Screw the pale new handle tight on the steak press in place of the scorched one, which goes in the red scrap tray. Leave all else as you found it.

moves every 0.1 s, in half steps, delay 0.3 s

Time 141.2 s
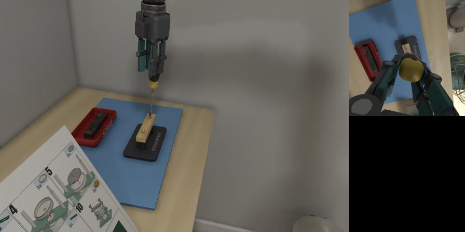C532 R487574438499600501566501425031e593485389

R505480496499446498500e529516533
R506492498501402502500e550530560
R507500499501386502500e551538567
R507500499500384500500
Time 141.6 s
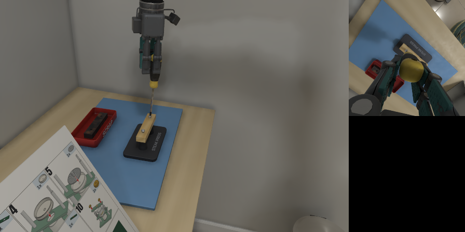C532 R486572438500600500528500404031e587480381

R504498499500384500500e540548564
R504498502501384502500
R507502505501384502500e532550557
R504500505500384500500e526552554
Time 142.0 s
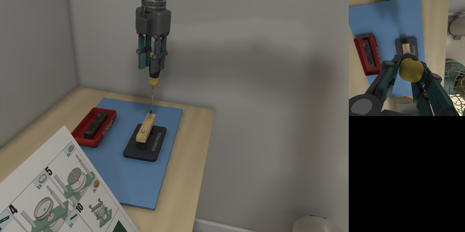C532 R488571438500600500589500454031e597488394

R501498504500388500500
R501500504501388502500e516546542
R501500504501388502500
R501500504501390502500e509544537
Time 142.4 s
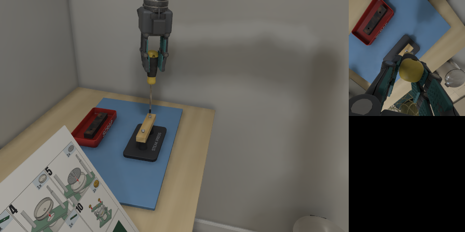C532 R489571439500600500592500538031e604499407

R497500503501392502500
R497500503503394500500e501538528
R495498504503394500500
R494498502500394500500e497534524
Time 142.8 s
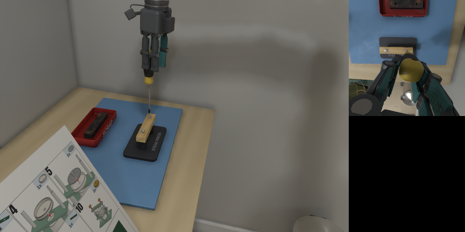C532 R489571440500600500533500594031e607508415

R493498501500394500500
R494500500501394502500e497532521
R496500498501394502500
R496500498501396502500
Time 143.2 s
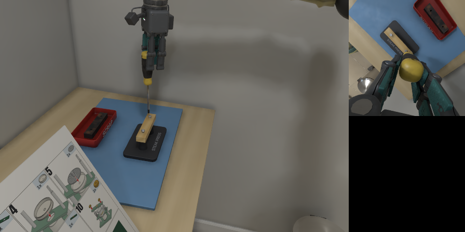C532 R488571441500600500464500593031e607516421

R495498497501396502500e495526515
R493498495503394500500
R495500494500400500500
R498498494500438500500e497516508
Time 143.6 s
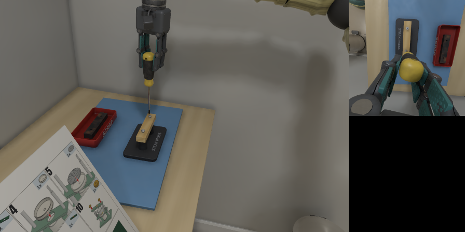C532 R487572441500600500405500530031e607522424

R500498497
hold
R499498498500500500500
hold
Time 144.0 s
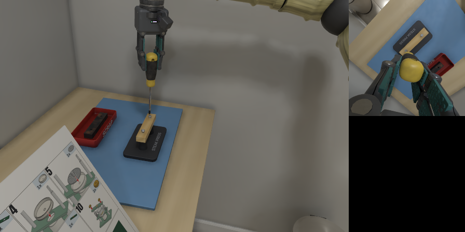C532 R486572441500600500406500465031e606526427

hold
R501504502
R501508504
R501514502
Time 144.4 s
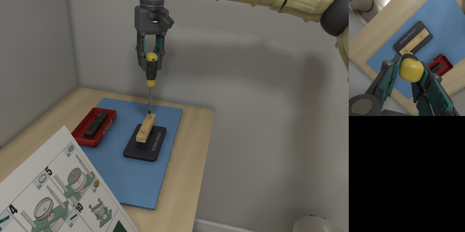C532 R486572441500600500407500464031e606527427

R502518499500508500500
R502512499500544500500
R503508500500584500500e505486493
R504508499499602498500e505484490
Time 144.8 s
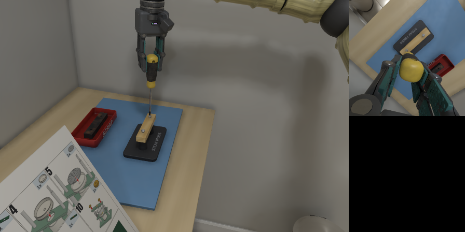C532 R486574441500600500407500464031e606527427

R503508497497606500500e504480489
R503508497497608500500e505478488
R502508499498608501500e504476486
R502508499500608500500e502474485
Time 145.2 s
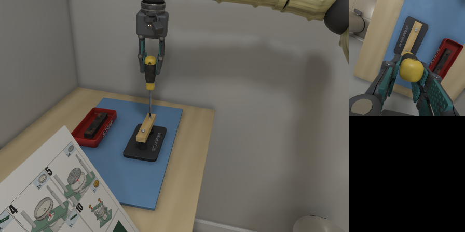C532 R487574441500600501401500515031e607524426

R503508497500606500500e503472482
R503508497500606500500e504470480
R505508496500608500500e500470479
R502508496499608498500e497466476
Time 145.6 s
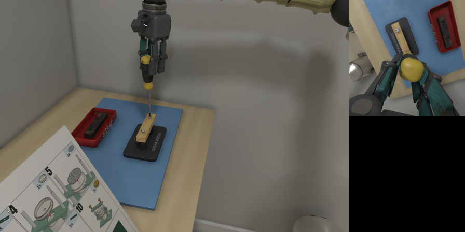C532 R488574441500600500442500581031e607519423

R502508496499606498500e495462473
R502508493497608497500e489460470
R501508492497610497500e487460466
R499508493497610497500e483458462
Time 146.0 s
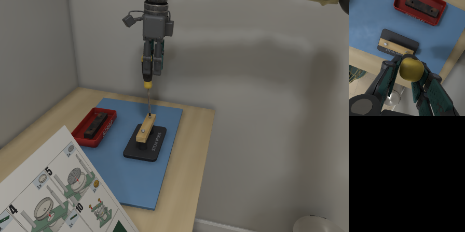C532 R488574440499600500508500600031e608512418

R498508494497610497500e477456459
R496508493496612498500e475454456
R496508493496614498500e469452453
R495510494496618498500e462454448
